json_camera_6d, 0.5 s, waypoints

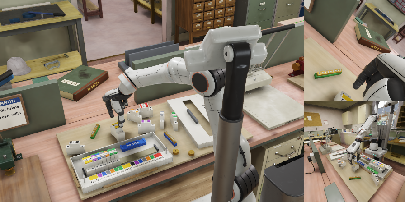R -165 82 1528, 2 84 54, -54 -44 72, 43, tips 21 22 176, 21 111 178, 9 62 105, -14 57 94, -31 55 84. Base. Camera 1009, -3 -84 -53
{"arm": {"position": [-0.165, 0.082, 1.528], "rotation": [-0.844, 0.305, -0.441, -0.535, -0.442, 0.720], "gripper": 0.043, "thumb": [0.021, 0.022, 0.176], "index": [0.021, 0.111, 0.178], "middle": [0.009, 0.062, 0.105], "ring": [-0.014, 0.057, 0.094], "little": [-0.031, 0.055, 0.084]}, "base": [0.000, 0.000, 0.000]}

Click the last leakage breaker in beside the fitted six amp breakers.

{"arm": {"position": [-0.163, 0.112, 1.544], "rotation": [-0.844, 0.303, -0.442, -0.535, -0.434, 0.725], "gripper": 0.029, "thumb": [0.021, 0.032, 0.176], "index": [0.021, 0.098, 0.178], "middle": [0.009, 0.062, 0.105], "ring": [-0.014, 0.057, 0.094], "little": [-0.030, 0.056, 0.084]}, "base": [0.000, 0.000, 0.000]}
